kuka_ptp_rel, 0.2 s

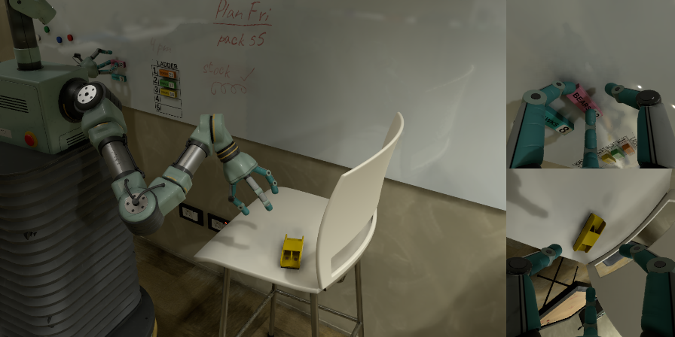R joints -49 43 76 130 91 -134 103, 127 -674 861, 11 -56 -82, 25 -79 57, 95, tips 0 -56 146, 48 28 146, -48 28 146. L joints 71 55 -84 70 -99 -25 14, 754 391 989, 94 -30 15, -15 2 99, 50, tips 0 33 146, 30 -17 146, -27 -16 146. Torso joints 265. Base. Camera -887 -1164 1521, 80 41 -44, 45 -89 0

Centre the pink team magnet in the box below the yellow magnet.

R: PTP_REL {A1 -0.03, A2 0.02, A3 0.00, A4 0.03, A5 0.03, A6 -0.02, A7 0.06}
R: GRIP(95.4)
L: PTP_REL {A1 -2.52, A2 -0.37, A3 4.26, A4 3.54, A5 6.56, A6 2.62, A7 -10.56}
L: GRIP(50.3)
